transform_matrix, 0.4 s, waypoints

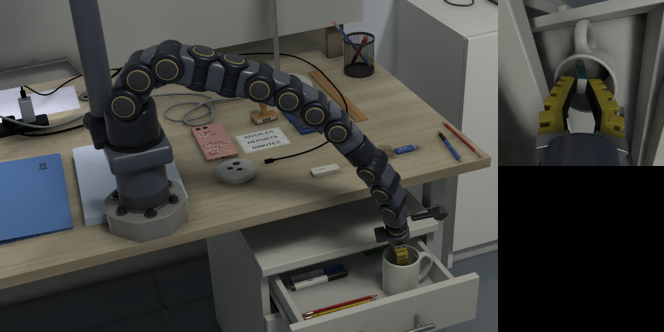R 506 -123 101, 24 23 -94, -23 -93 -28, 10. Camera -156 -1345 1170, 23 82 -52, 95 -31 -7
matrix: 0.945 -0.225 0.236 0.506 -0.279 -0.933 0.228 -0.123 0.169 -0.281 -0.945 0.101; gripper: 0.010

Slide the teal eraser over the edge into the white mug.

gripper: 0.016
